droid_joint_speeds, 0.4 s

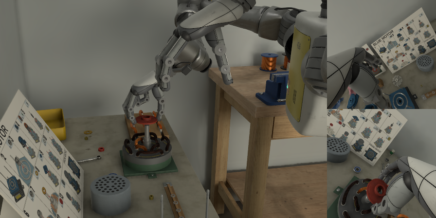R joints 92 47 -97 134 43 -69 100, 536 -2 147, 0 0 -100, 94 34 1, 59, tips 12 11 134, 26 87 135, 7 87 135, -11 46 60. L joints 101 112 -61 135 -83 93 -111, 368 350 375, 0 0 -100, -92 -39 0, 104, tips 9 10 133, 25 -112 135, 6 -113 135, -11 -113 131. Torso joints 694. Base. Camera 321 1020 566, 15 -92 -35, -99 -16 0

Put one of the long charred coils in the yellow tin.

[0.04, -0.17, 0.05, -0.22, 0.10, 0.02, -0.05, 0.57, 0.000, 0.000, 0.000, 0.000, 0.000, 0.000, 0.000, 0.000, 0.000, 0.000, 0.000, 0.000, 0.00, 0.00, 0.00, 0.00, 0.00, 0.00, 0.00, 0.00, 0.000, 0.000, 0.000, 0.000, 0.000, 0.000, 0.000, 0.000, 0.000, 0.000, 0.000, 0.000, 0.000, 0.000, 0.000, 0.000]
